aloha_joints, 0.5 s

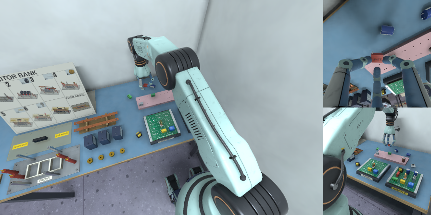R joints -12 55 50 0 75 160, 600 137 875, -16 0 -99, -84 -52 13, 25, tips 0 -22 146, 18 12 146, -15 9 144. Torso joints 255. Base. Camera 40 191 1490, 52 -15 -84, -28 -96 0
[-0.205, 0.964, 0.876, -0.001, 1.304, 2.800, 0.18, 0.000, -0.022, 0.146, 0.018, 0.012, 0.146, -0.015, 0.009, 0.144, 0.255, 0.000, 0.000, 0.000]

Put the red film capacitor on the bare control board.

[-0.154, 1.025, 0.800, 0.047, 1.709, 2.448, 0.08, 0.000, -0.019, 0.145, 0.015, 0.008, 0.144, -0.015, 0.009, 0.144, 0.255, 0.000, 0.000, 0.000]
